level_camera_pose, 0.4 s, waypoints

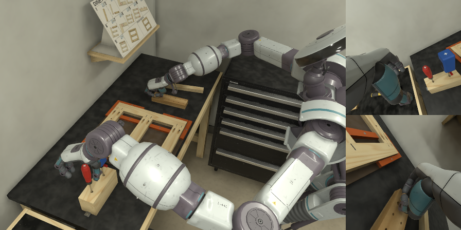R -77 1124 1435, -7 95 31, -99 -11 12, 0, tips 24 44 133, 27 68 135, 9 55 79. L -275 823 624, -1 100 1, 97 2 -24, 70, tips 21 -12 153, 30 -103 155, 6 -103 154. Base. Camera 1154, 2 66 75, 100 -3 0
R481781609493595531401489512000t500500500i500500500m500500500 L431706406499600501597502476070t500500500i500500500m500500500 B500500500

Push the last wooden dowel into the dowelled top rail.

R480770608493595531401488511001t501504498i501497498 L431706406498600502597502475072t500499500i500501500
